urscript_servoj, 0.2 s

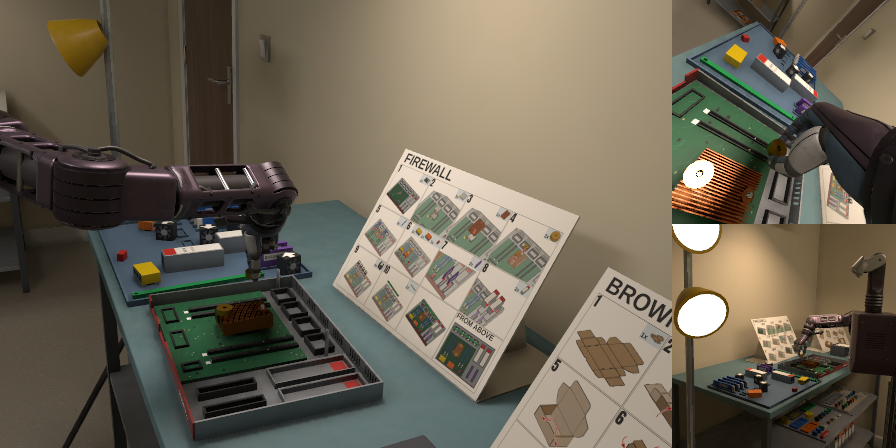R joints 90 96 -98 88 126 -67 -72, 362 -452 91, 0 0 -100, 58 81 0, 12, tips 13 21 104, 13 54 105, 5 37 54, -9 36 48, -18 35 44. Torso joints 648. Base. Camera -354 -1190 554, 74 58 -34, 63 -78 4
servoj([1.5701, 1.6816, -1.7061, 1.5429, 2.1908, -1.1774, -1.2586])
rq_move(218)
set_thumb([0.013, 0.021, 0.104])
set_index([0.013, 0.054, 0.105])
set_middle([0.005, 0.037, 0.054])
set_ring([-0.009, 0.036, 0.048])
set_little([-0.018, 0.035, 0.044])
set_torso([0.648])
set_base([0.000, 0.000, 0.0000])

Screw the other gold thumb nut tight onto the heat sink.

servoj([1.5503, 1.6608, -1.7190, 1.3560, 2.2566, -1.3156, -1.4939])
rq_move(255)
set_thumb([0.014, 0.033, 0.101])
set_index([0.015, 0.042, 0.102])
set_middle([0.005, 0.037, 0.053])
set_ring([-0.009, 0.036, 0.047])
